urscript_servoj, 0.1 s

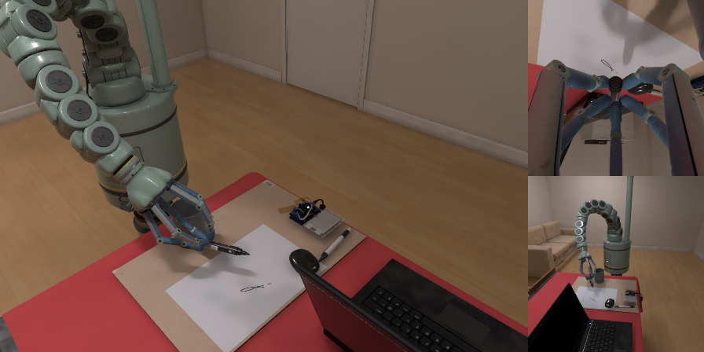R joints -27 14 25 26 26 7 -148, 502 307 866, 17 66 -73, -44 72 55, 19, tips 0 -22 191, 19 -6 190, 7 10 188, -7 10 188, -11 -4 188. Torso joints 101. Camera 1111 468 1452, -82 -5 -57, -2 100 -4
servoj([-0.4729, 0.2495, 0.4280, 0.4498, 0.4492, 0.1275, -2.5851])
rq_move(229)
set_thumb([0.000, -0.022, 0.191])
set_index([0.019, -0.006, 0.190])
set_middle([0.007, 0.010, 0.188])
set_ring([-0.007, 0.010, 0.188])
set_little([-0.011, -0.004, 0.188])
set_torso([0.101])

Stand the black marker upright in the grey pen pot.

servoj([-0.4278, 0.2295, 0.3885, 0.4585, 0.4503, 0.1392, -2.5298])
rq_move(249)
set_thumb([0.000, -0.015, 0.188])
set_index([0.011, -0.003, 0.187])
set_middle([0.008, 0.010, 0.187])
set_ring([-0.008, 0.010, 0.187])
